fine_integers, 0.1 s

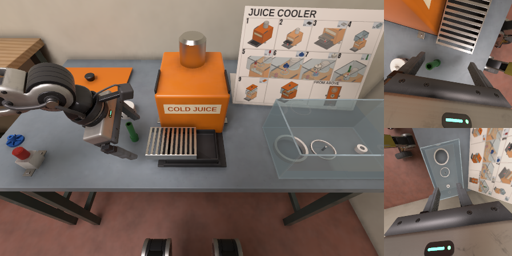R 368 -340 347, 16 0 -99, 99 2 16, 40. L 393 156 74, 21 -35 -91, -98 -8 -20, 105. Base. Head 0 51. Camera 116 0 445, 63 0 -78, 0 -100 0
36776,-33974,34735,21162,21595,1682,4019,39269,15554,7390,21472,-20544,6149,10510,0,0,0,-3,8893

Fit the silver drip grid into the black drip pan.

36787,-33988,34727,21161,21591,1679,4019,39235,15770,7476,21537,-20444,6652,10510,0,1,0,1,8891
